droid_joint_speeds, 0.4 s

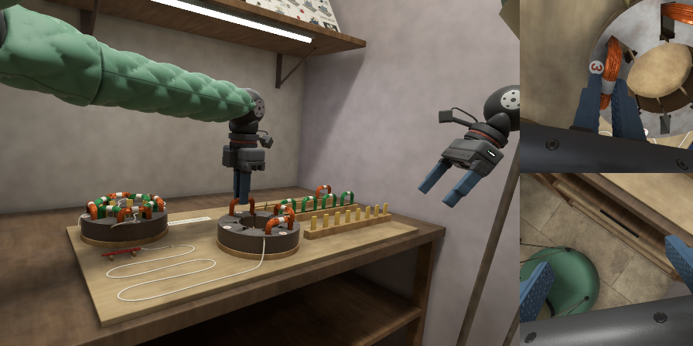R joints -24 22 -3 141 41 -86 -35, 414 -193 995, 27 47 -84, 86 -51 0, 110. L joints 50 40 -76 106 57 -85 -15, 667 133 938, 0 0 -100, -98 -20 0, 12. Torso joints 931. Base. Camera -12 406 1115, 89 -42 -15, -42 -91 6

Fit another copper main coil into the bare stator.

[0.00, 0.00, 0.00, 0.00, 0.00, 0.00, 0.00, 0.00, -0.02, -0.01, -0.01, -0.03, -0.02, 0.03, -0.01, 0.75, 0.000, 0.000, 0.000, 0.000]
